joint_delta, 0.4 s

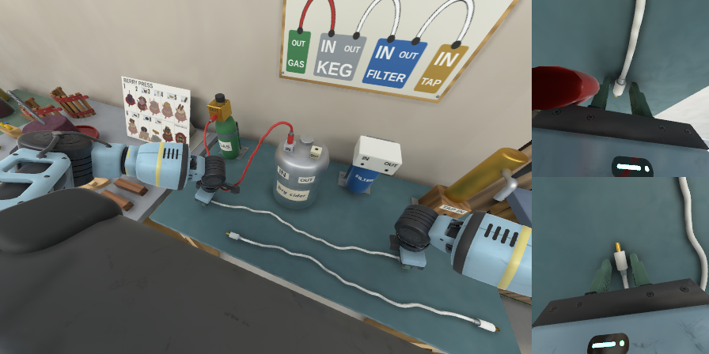R joints 100 42 -111 96 64 -81 151, 474 -316 17, 2 -37 -93, -100 -5 0, 34. L joints 93 55 -103 103 59 -83 -30, 434 378 18, -2 37 -93, -100 -5 0, 34. Torso joints 438. Base. Camera 168 28 605, 60 23 -77, 37 -93 0

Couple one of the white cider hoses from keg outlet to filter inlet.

R503496487493502512502500 L496498498493497506498500 B500500500
